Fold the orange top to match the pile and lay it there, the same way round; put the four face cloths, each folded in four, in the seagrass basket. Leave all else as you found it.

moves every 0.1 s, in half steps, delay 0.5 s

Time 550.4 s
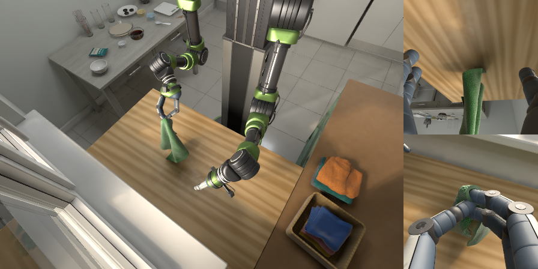C558 R449680386476557421403489522000t500497641i512507645m488502644e481689500 L495704325476591533418500443126t500572646i512429647m488429647e553681393

hold
hold
L501500509497502501500t500499500i500501500m500501500
L502500513493504502500t500498500i500502500m500502500
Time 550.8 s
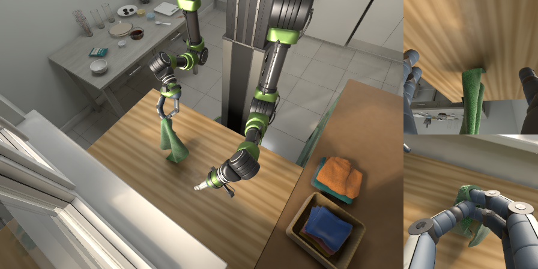C558 R449680386476557421403489522000t500497641i512507645m488502644e481689500 L495704325476591533418500443126t500572646i512429647m488429647e553681393

L502500521491508503500t500495501i500504501m500503501
R499498504 L502498526486510504500t500497500i500503500m500502500
L503498530484512505500t500496501i500504501m500503501
L504500535481514507500t500489503i500508502m500509502
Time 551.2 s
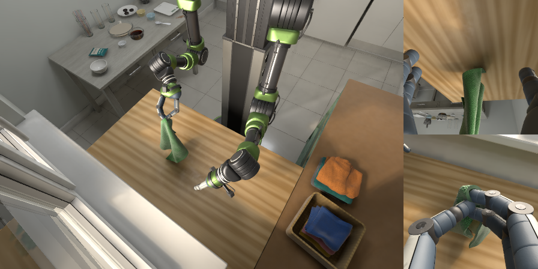C558 R449680386476557421403489522000t500497641i512507645m488502644e481689500 L495704325476591533418500443126t500572646i512429647m488429647e553681393

L503500539479516508500t500498499i500502499m500503499
L501502544476518509500t500499499i500502499
L500502546474518509500t500501498i500501499m500500499
L500502548474520509500t500499500
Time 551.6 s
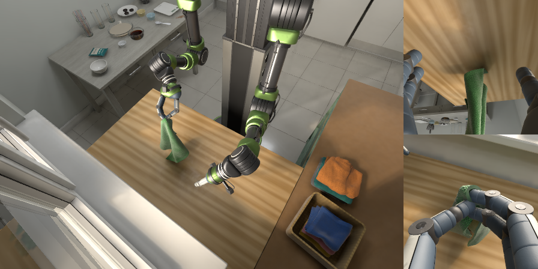C558 R448680386476557421403489522000t500497641i512507645m488502644e481689500 L495704328476593529416495446118t500568646i512433647m488432647e554683396

L498502547474520509500t500489501i500508501m500508501
L495504549474520509500t500496500i500504500m500504500
L495504549472520508500i500503499
L495504549472520510500t500499499i500502499m500502499
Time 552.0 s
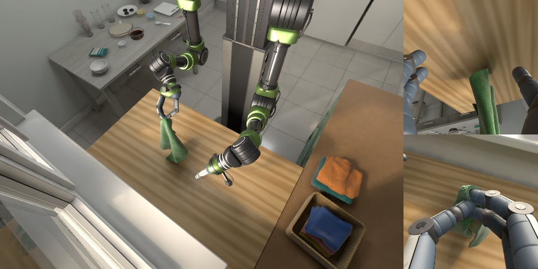C558 R448680386476557421403489522000t500497641i512507645m488502644e481689500 L496705334474595519412485456110t500564646i512437647m488436647e557685404

L493504548474520511500t500498499i500503499m500503499
L493506548474518511500t500497499i500505500
L492506546474518509500t500496500m500504500
L492508546474520509500t500496500i500504500
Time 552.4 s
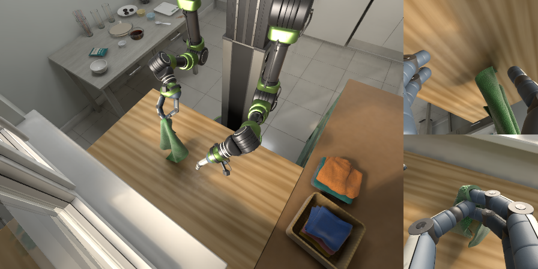C558 R448680386476557421403489522000t500497641i512507645m488502644e481689500 L495706341471595508408474469098t500557647i512443647m488441647e560688414

L490506545474520509500t500488501i500510501m500510501
L488508546474520511500t500495500i500505500m500505500
L488506546474520511500t500497500i500504500m500504500
L488508546472520510500t500498500i500502500m500501500
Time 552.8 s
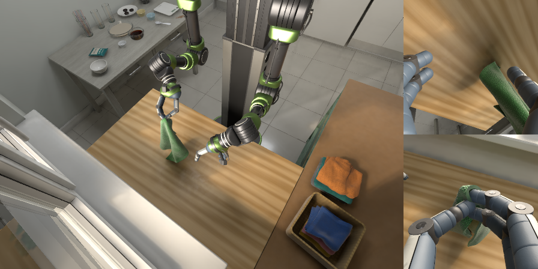C558 R448680386476557421403489522000t500497641i512507645m488502644e481689500 L494706349466594496407466484093t500556645i512446646m488444646e565689425

L488508544472520508500t500490499i500508500m500507500
L486508544472520508500t500496500i500505500m500504500
L486508544474520509500t500498500i500503500m500504500
L486508544474520511500t500497500i500502500m500502500
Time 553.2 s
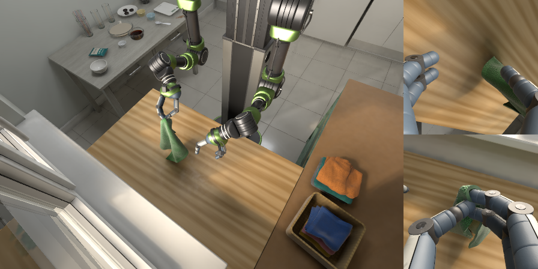C558 R448680386476557421403489522000t500497641i512507645m488502644e481689500 L492708356460591486408460500078t500547646i512453647m488451647e570689434

L486508544474520511500t500489498i500507499m500507499
L484508543474520511500t500496500i500504500m500505500
L484510543474520509500m500505500
L482510543474518509500t500496500i500504500m500504500
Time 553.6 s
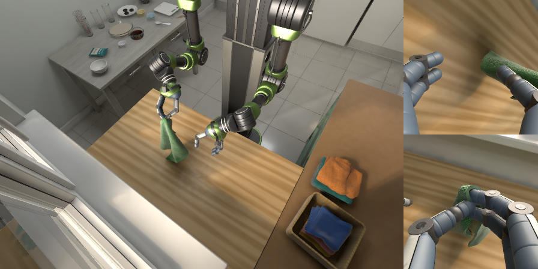C558 R448680386476557421403489522000t500497641i512507645m488502644e481689500 L489709363454586477412457518068t500542646i512458647m488456647e576688442

L480510542474518511500t500490498i500507499m500507499
L478510543474520511500t500497500i500504500m500505500
L477512541474520511500t500497500i500504500m500504500
L476512543472520508500t500502501m500503500
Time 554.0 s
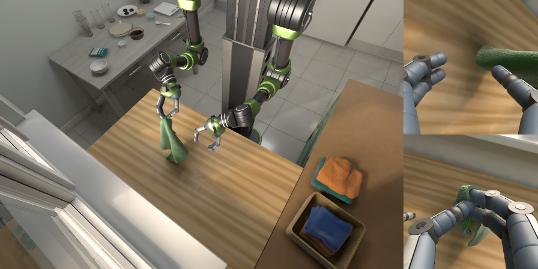C558 R448680386476557421403489522000t500497641i512507645m488502644e481689500 L487710369446579470417456534057t500536645i512463646m488461647e581686449

L474514542472520508500t500498500m500501500
L472514544472520510500t500493499i500504499m500504499
L470514543474520511500t500499500i500501500m500501500
L468516542474520509500t500493499i500506499m500506499
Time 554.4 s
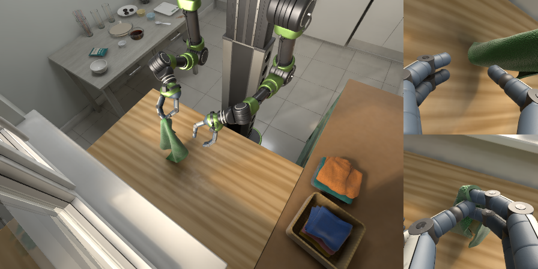C558 R448680386476557421403489522000t500497641i512507645m488502644e481689500 L483712376438571465424458550047t500531645i512467646m488466646e587684452

L466514542474520509500t500500501i500502501m500502501
L464516541474520509500t500499500i500501500m500501500
L464514541474520511500t500492498i500506499m500506499
L464516541474520509500t500498500i500504500m500504500
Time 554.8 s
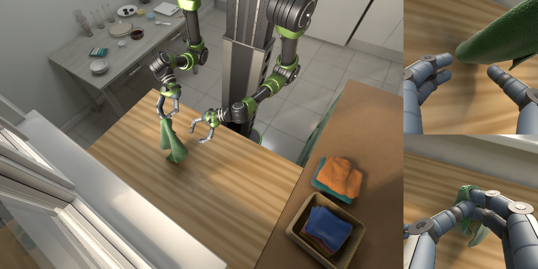C558 R448680386476557421403489522000t500497641i512507645m488502644e481689500 L478714383431561462433463564041t500528645i512470646m488469646e591683452

L465514537474518509500t500499501
L468514534477518507500t500501502i500502501m500503501
L472512529481516507500t500498500i500501500m500501500
L475510526484514505500t500491498i500506499m500506499
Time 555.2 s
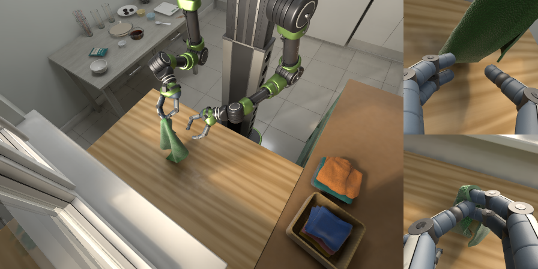C558 R448680386476557421403489522000t500497641i512507645m488502644e481689500 L472717390424552462442471576037t500526645i512473646m488471646e594683449

L478508523486510504500t500498500i500501500m500501500
L484506518488508505500t500494498i500505499m500505499
L490504512t500504501i500499501m500500501
hold
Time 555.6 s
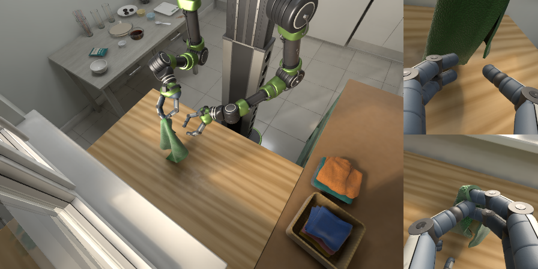C558 R448680386476557421403489522000t500497641i512507645m488502644e481689500 L466719396417542463452480585030t500523645i512477646m488476646e594683445

hold
hold
hold
hold
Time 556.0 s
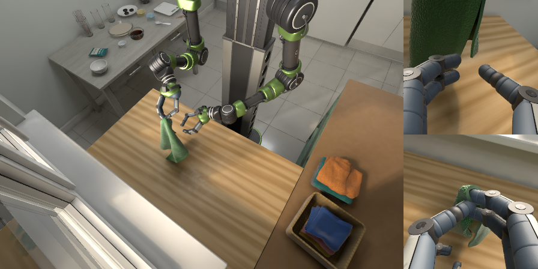C558 R448680386476557421403489522000t500497641i512507645m488502644e481689500 L463720399414537465458486589021t500518644i512481646m488480646e593684442

hold
L502500501
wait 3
L499502502
L497504501
L494508500
L492510500
L489514501
L489514501
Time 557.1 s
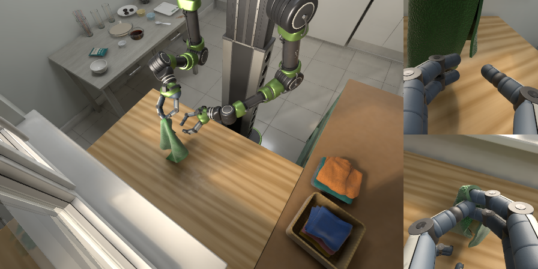C558 R448680386476557421403489522000t500497641i512507645m488502644e481689500 L462721399414537465458486590026t500522645i512479647m488479647e593684442

L487514502
L487514500
L485514502
L485514500500502500500
